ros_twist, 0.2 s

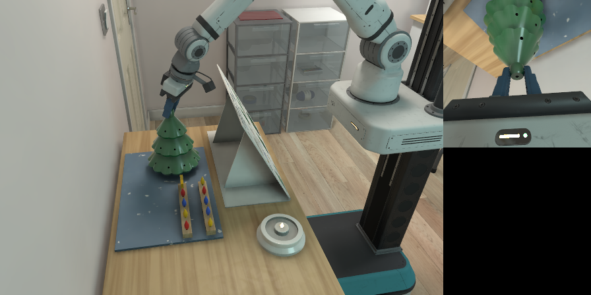R 726 29 1007, 32 -19 -93, 51 86 0, 24. Base. Camera 732 964 1494, -14 -82 -56, -99 17 0

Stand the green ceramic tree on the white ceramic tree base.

twist: {linear: {x: 0.016, y: 0.066, z: 0.161}, angular: {x: -0.04, y: 0.02, z: 0.35}}
gripper: {position: 0.000}
cmd_vel: {linear: {x: 0.000, y: 0.000}, angular: {z: 0.00}}
